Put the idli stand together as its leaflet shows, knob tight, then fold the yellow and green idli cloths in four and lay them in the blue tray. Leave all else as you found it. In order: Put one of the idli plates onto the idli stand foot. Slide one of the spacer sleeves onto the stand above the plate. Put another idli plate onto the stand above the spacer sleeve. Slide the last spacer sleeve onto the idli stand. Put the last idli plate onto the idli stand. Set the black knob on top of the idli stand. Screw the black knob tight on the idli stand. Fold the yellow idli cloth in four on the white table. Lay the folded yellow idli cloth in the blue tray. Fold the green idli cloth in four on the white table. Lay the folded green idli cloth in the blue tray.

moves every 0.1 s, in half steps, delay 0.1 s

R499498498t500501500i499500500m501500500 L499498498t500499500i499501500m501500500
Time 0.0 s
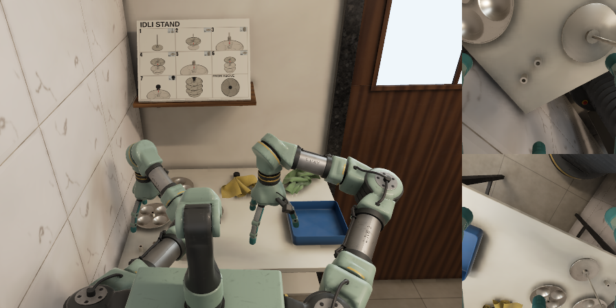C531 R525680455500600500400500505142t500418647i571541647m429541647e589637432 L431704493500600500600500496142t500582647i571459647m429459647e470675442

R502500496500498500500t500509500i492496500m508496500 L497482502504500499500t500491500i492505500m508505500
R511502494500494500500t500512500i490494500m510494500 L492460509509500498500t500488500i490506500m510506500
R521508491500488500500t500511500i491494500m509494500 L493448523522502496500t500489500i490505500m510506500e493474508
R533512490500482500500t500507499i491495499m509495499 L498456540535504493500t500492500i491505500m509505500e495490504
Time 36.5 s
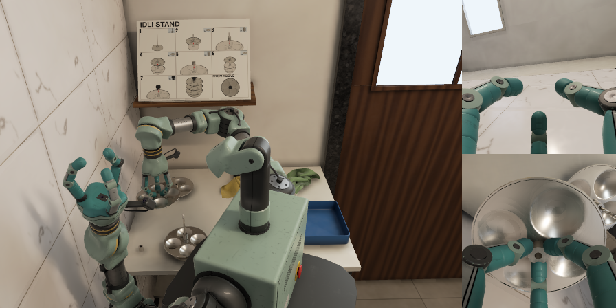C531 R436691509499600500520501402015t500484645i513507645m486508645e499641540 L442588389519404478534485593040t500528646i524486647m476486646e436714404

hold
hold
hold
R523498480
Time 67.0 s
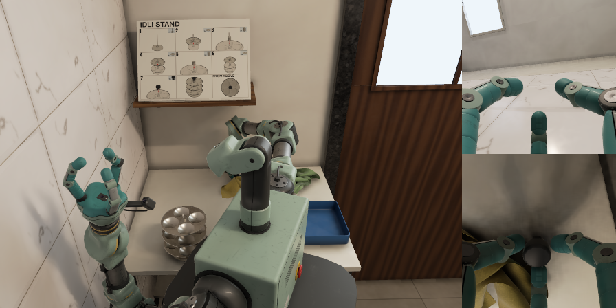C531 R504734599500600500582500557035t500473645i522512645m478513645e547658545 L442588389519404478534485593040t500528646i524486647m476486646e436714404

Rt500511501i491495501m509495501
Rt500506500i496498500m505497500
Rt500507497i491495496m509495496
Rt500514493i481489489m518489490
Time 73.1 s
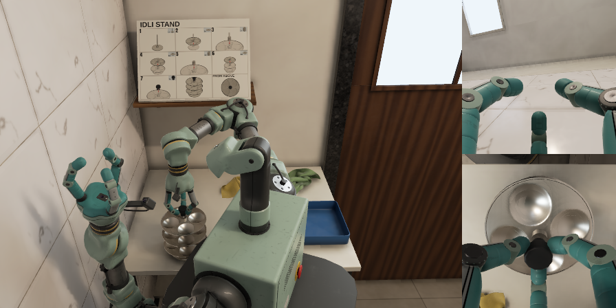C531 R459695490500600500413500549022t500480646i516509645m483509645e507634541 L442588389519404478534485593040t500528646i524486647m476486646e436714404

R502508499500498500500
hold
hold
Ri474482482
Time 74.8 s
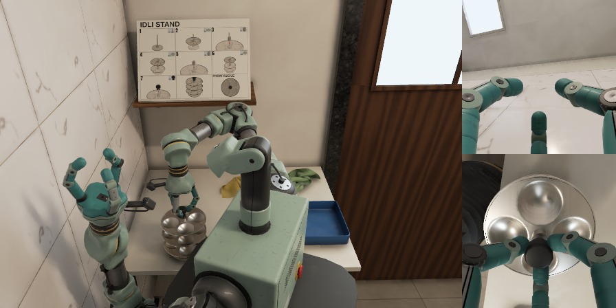C531 R459697490500600500533500594023t500480646i519508646m486511644e506638542 L442588389519404478534485593040t500528646i524486647m476486646e436714404

R502500496500644500500
R502500496500644500500m527483481
R502500496500644500500
R502500496500644500500
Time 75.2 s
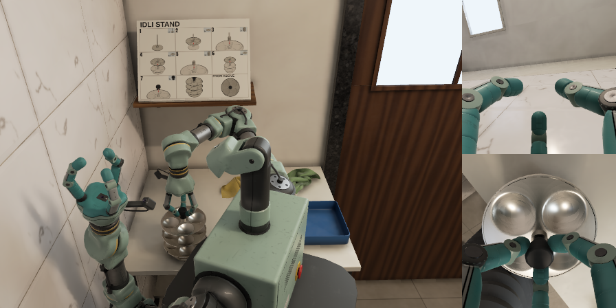C531 R459697490499600500592501540023t500481645i518509646m485511645e505641542 L442588389519404478534485593040t500528646i524486647m476486646e436714404

R502500496499644498500
R502500496499644498500
R502500496499644498500
R502500496499644498500
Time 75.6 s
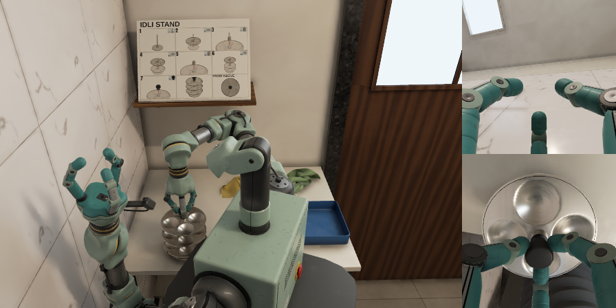C531 R459697490499600500592501460023t500481645i518508646m485511645e504645542 L442588389519404478534485593040t500528646i524486647m476486646e436714404

R503500498499644498500
R503500498499644498500
R503500498500644500500e496520501
R503500498500642500500
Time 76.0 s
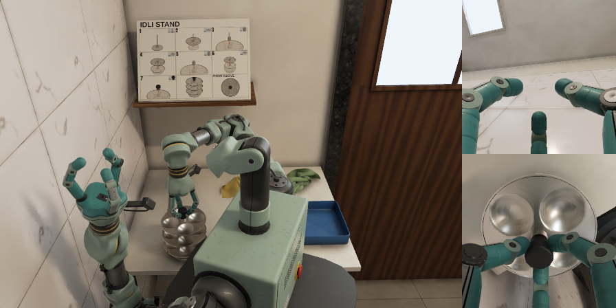C531 R459697490500600500524500403023t500480645i518508646m485511645e503650542 L442588389519404478534485593040t500528646i524486647m476486646e436714404

R505500496500638500500
R504500495500612500500
R504500495500570500500t500522489i472484481m527483480
hold
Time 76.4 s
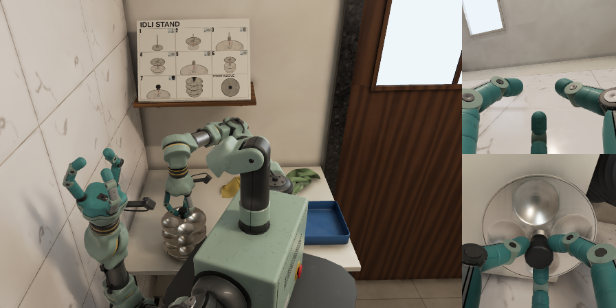C531 R459697490499600500462500407023t500481645i518508646m485511645e502652542 L442588389519404478534485593040t500528646i524486647m476486646e436714404

hold
hold
hold
R500498497500500500500
hold
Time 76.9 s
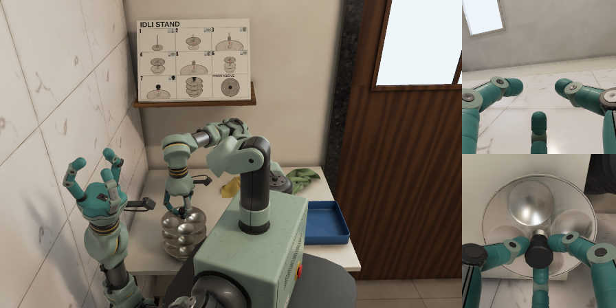C531 R459697490500600501455500411023t500480646i518508646m485511645e502653542 L442588389519404478534485593040t500528646i524486647m476486646e436714404

Rm528483479
hold
hold
R500498497500500500500
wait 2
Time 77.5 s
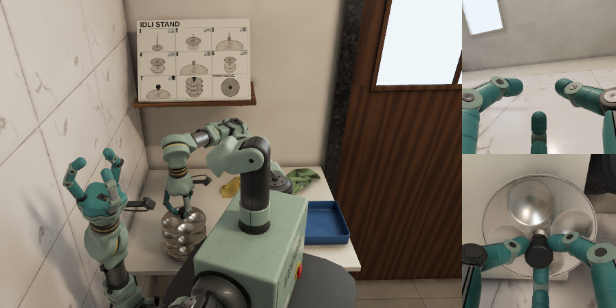C531 R458697490500600501454501411023t500480646i518508646m486511645e502653542 L442588389519404478534485593040t500528646i524486647m476486646e436714404

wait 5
Rt500520490i474486484m526485481
Rt500509496i488493494m513493493
Rt500499500i500500501m500500501
Rt500498500i501501500m499501500
Rt500498500i502501500m498501500
Rt500498499i502501499m498501499
Rt500499500
Rt500499500
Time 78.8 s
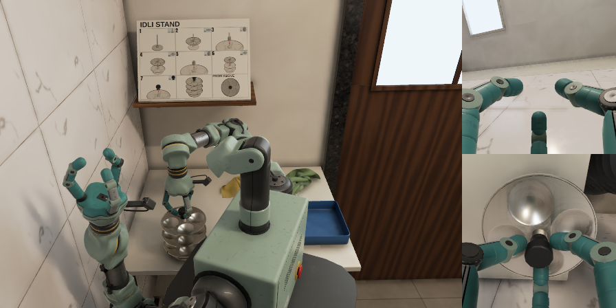C531 R458698490500600500454500411030t500476645i522509646m483513645e502653542 L442588389519404478534485593040t500528646i524486647m476486646e436714404

Rt500498501i502502501m497501501
R503496498500490500500t500495501i504504501m494502501
R505494496500478500500i503504501m493502502
R505494496500462500500i502503500m495501501
R505494496500446500500t500498500i501502500
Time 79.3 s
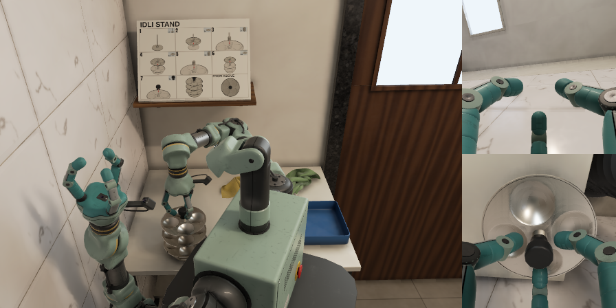C531 R459697490500600500461500408040t500472647i525513647m477514646e502653542 L442588389519404478534485593040t500528646i524486647m476486646e436714404

R503496498500422500500
R503496498500394500500m499500500
R500496497500374500500
R502498496500364500500
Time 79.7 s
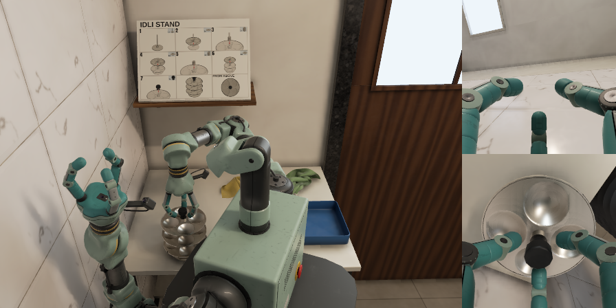C531 R459697490500600500506500400042t500470647i526514647m475514647e503651542 L442588389519404478534485593040t500528646i524486647m476486646e436714404

R500498497500362500500
R500498497500362500500
R500496497500362500500
R500496497500360500500
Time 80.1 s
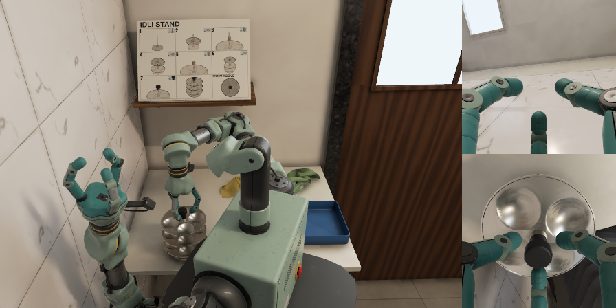C531 R459697490500600500581500442043t500470647i526514647m475515647e504646542 L442588389519404478534485593040t500528646i524486647m476486646e436714404

R503496498500360500500
R503498498500360500500
R503498498500362500500
R500498497500362500500
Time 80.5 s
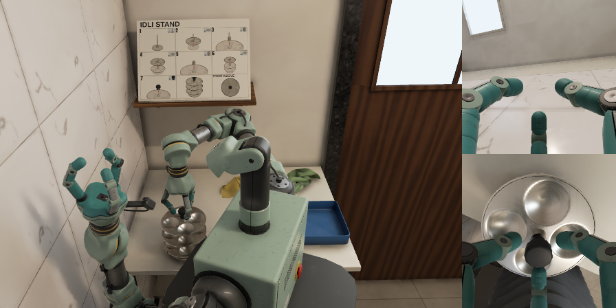C531 R459697490500600500600500508043t500470647i526514647m475515647e505644542 L442588389519404478534485593040t500528646i524486647m476486646e436714404

R500496497500360500500
R500496497500360500500
R500496497500360500500e506474498
R500498497500360500500
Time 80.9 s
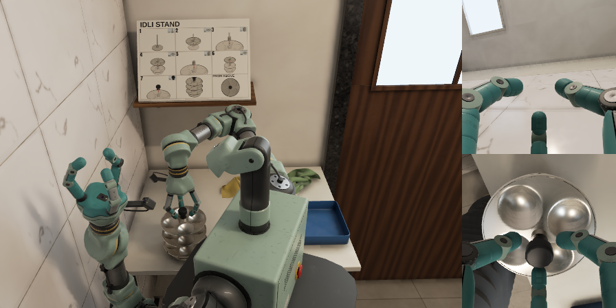C531 R459697490500600500564500577043t500470647i526514647m475515647e505641542 L442588389519404478534485593040t500528646i524486647m476486646e436714404

R502498496500360500500
R500498497500360500500
R503496498500362500500
R502496499500362500500
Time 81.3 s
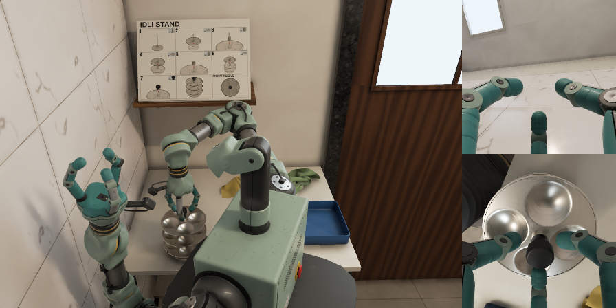C531 R459697490500600500489500599043t500470647i526514647m475515647e506637541 L442588389519404478534485593040t500528646i524486647m476486646e436714404

R502496499500362500500
R500498497500360500500
R500498497500360500500
R502498496500360500500
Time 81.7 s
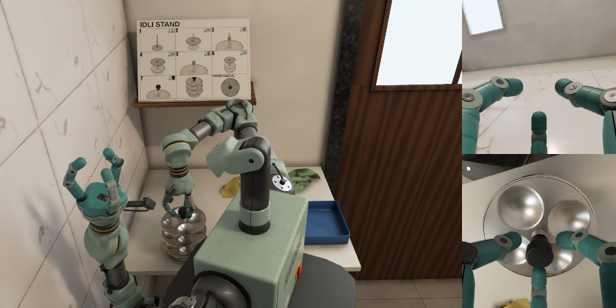C531 R459697490500600500422500562043t500470647i526514647m475515647e507634541 L442588389519404478534485593040t500528646i524486647m476486646e436714404

R502496496500376500500
R502496496500398500500
R500498497500434500500
R500498497500464500500
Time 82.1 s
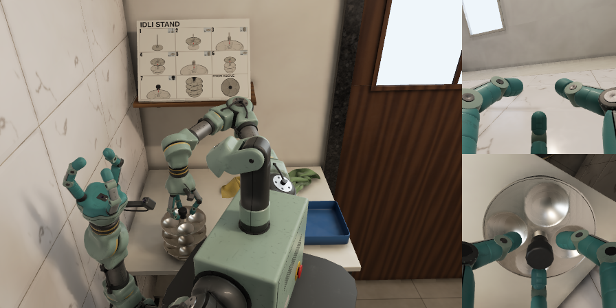C531 R459697490500600500400500498043t500470647i526514647m475515647e507633540 L442588389519404478534485593040t500528646i524486647m476486646e436714404

hold
hold
hold
Rt500502500i499499500m502499500
Rt500505500i496498500m504498500
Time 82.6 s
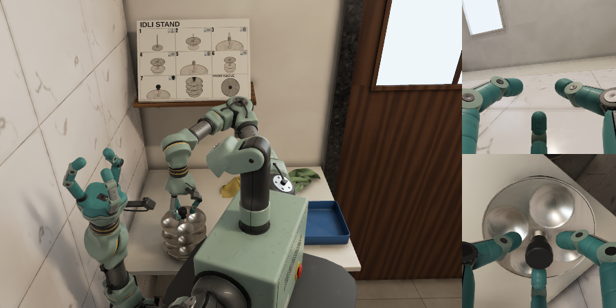C531 R459697490500600500401500488043t500470647i526514647m475514647e507632540 L442588389519404478534485593040t500528646i524486647m476486646e436714404

Rm504498500
Rt500504500i496498500m504498500
Rt500504499i494497498m506497498
Rt500501500i499500500m501499500
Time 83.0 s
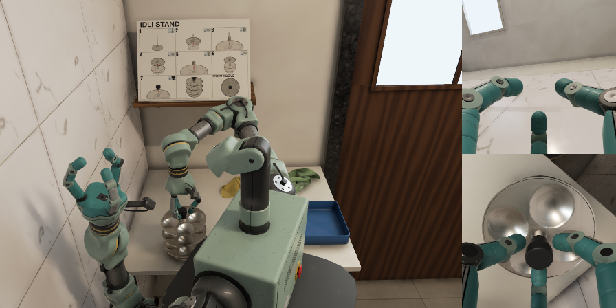C531 R459697490500600500401500488031t500477646i520512646m480512646e507632540 L442588389519404478534485593040t500528646i524486647m476486646e436714404

Rt500503499i496498498m505497498
Rt500509496i489493495m512493494
Rt500518492i479488488m522487487
Rt500517492i478487487m523487486
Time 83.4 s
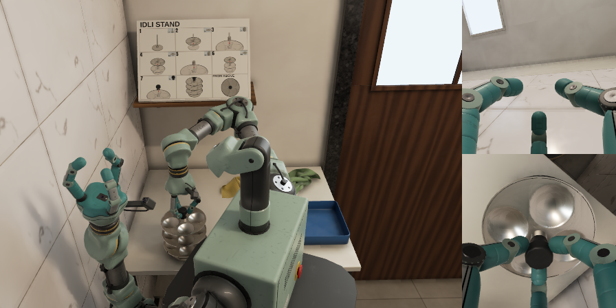C531 R459697490500600500401500488024t500480645i517510645m482510645e507632540 L442588389519404478534485593040t500528646i524486647m476486646e436714404

Rt500513494i482490490m519489489
R502498496
R502502496
R502502496500516500500
R502502496500540500500t500514494m520489489
R500502497500574500500t500516492i479488487m523487486e497502500
R500502497500606500500t500518491i476487485m526485484
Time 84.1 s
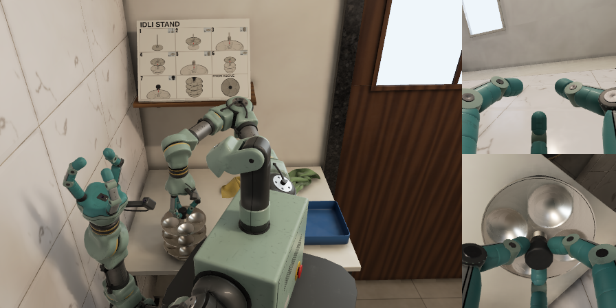C531 R459697490500600500400500500023t500481645i517509645m482510645e507633540 L442588389519404478534485593040t500528646i524486647m476486646e436714404

R502502496500630500500t500519489i475486483m527484482
R503502498500640500500
R503502498500644500500t500519490
R503500498500644500500i474487483
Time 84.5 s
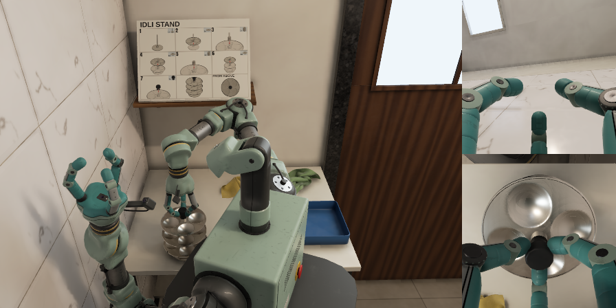C531 R459698490499600500418500557022t500481644i517509644m483511645e507634541 L442588389519404478534485593040t500528646i524486647m476486646e436714404

R503500498500646500500
R503500498500646500500
R503500498500646500500
R503500498500644500500
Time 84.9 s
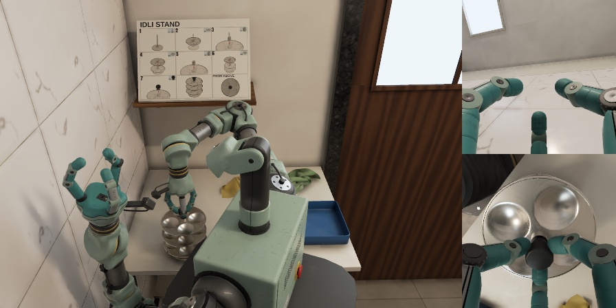C531 R459698490499600500486500599022t500481644i517509644m483511645e506637541 L442588389519404478534485593040t500528646i524486647m476486646e436714404

R503500498500644500500
R502500496500644500500
R502500496500646500500
R502500496500646500500e494518502
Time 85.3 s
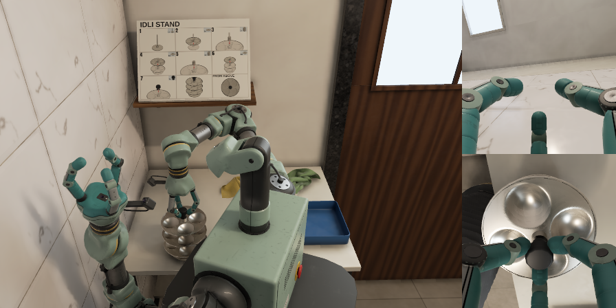C531 R459698490500600500570500571022t500481645i517509644m483511645e505641542 L442588389519404478534485593040t500528646i524486647m476486646e436714404

R502500496500644500500
R502500496500644500500
R502500496500644500500i473488483m525483482
R502500496500644500500
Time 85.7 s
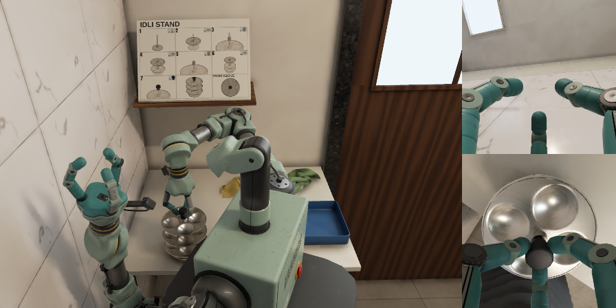C531 R459698490500600500600500507022t500481645i517509644m483511645e505643542 L442588389519404478534485593040t500528646i524486647m476486646e436714404

R502500496500644500500
R500500497500644500500
R499500496500644500500
R499500496500644500500
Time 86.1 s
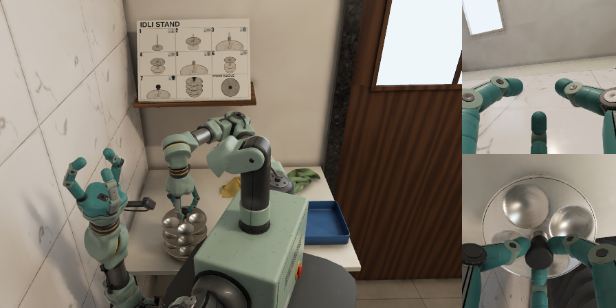C531 R459698490500600500573500432022t500481645i517509644m483510645e504647543 L442588389519404478534485593040t500528646i524486647m476486646e436714404

R499500496501644502500
R500500497501644502500e494520499
R499500498500644500500
R499500498500644500500i473489483
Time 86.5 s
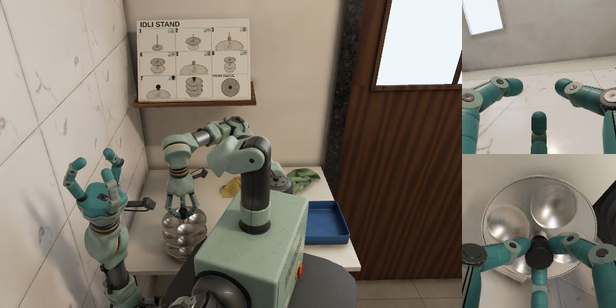C531 R459698490500600500500500400022t500481645i517509644m483510645e503651542 L442588389519404478534485593040t500528646i524486647m476486646e436714404

R499500498500630500500
R499500498500610500500
R499500498500574500500
R499500498500542500500
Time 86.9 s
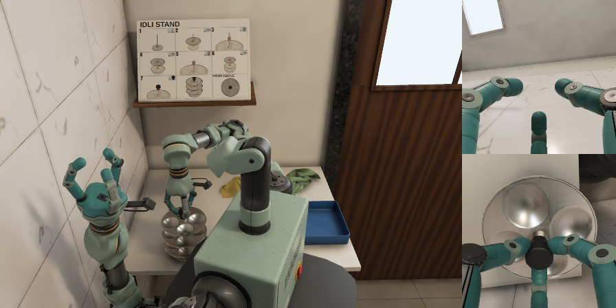C531 R459698490500600500432500427022t500481645i516510644m483510645e502655542 L442588389519404478534485593040t500528646i524486647m476486646e436714404

hold
hold
hold
R500498497
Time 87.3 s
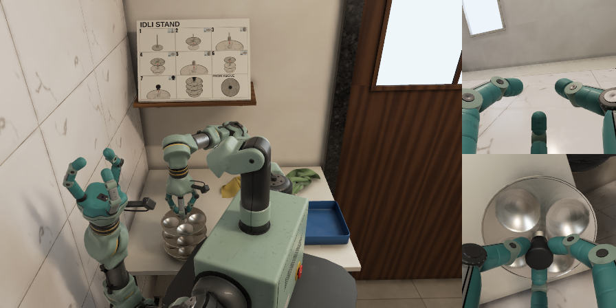C531 R459698490500600500419500441022t500481645i516510644m483510645e501656542 L442588389519404478534485593040t500528646i524486647m476486646e436714404

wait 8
Rt500512495i482493491m517489491
Rt500502499i497499499m503498499
Rt500499500i501501500m499501500
Rt500498500i501501500m498501500
hold
R502498496
R502496496500496500500t500496500i504503500m496502500
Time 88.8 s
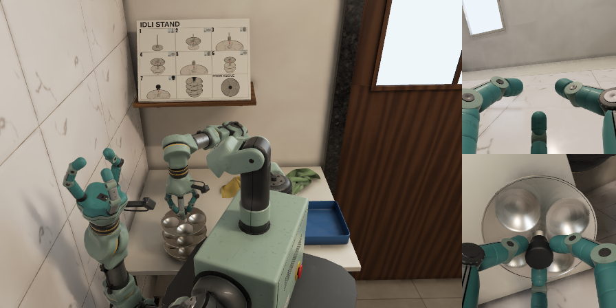C531 R459698490500600500419500441028t500478645i519511645m480511646e501656542 L442588389519404478534485593040t500528646i524486647m476486646e436714404

R502496499500484500500t500493501i506504501m495503501
R502494499500470500500i506504501
R502496499501454502500i504502501m497502501
R500496497501432502500
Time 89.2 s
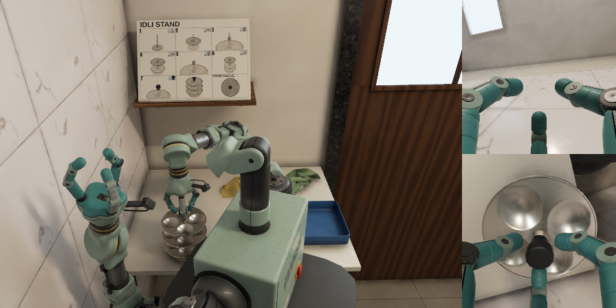C531 R459697490500600500428500430041t500472646i525515646m476514646e502655542 L442588389519404478534485593040t500528646i524486647m476486646e436714404

R500496497500406500500
R500496497502382499500t500499500
R500496497502368499500
R502498496500362500500
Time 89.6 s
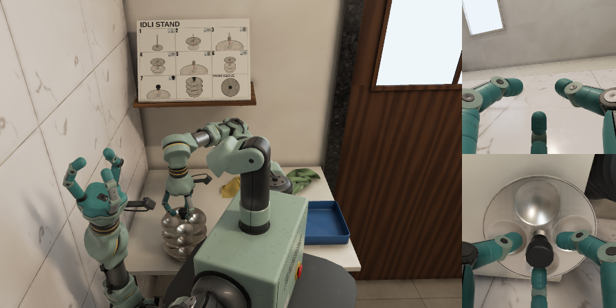C531 R459697490500600500471500404042t500471646i525515646m475515647e502653542 L442588389519404478534485593040t500528646i524486647m476486646e436714404

R503498498500362500500
R503498498500362500500
R502496499500362500500
R500496497500362500500
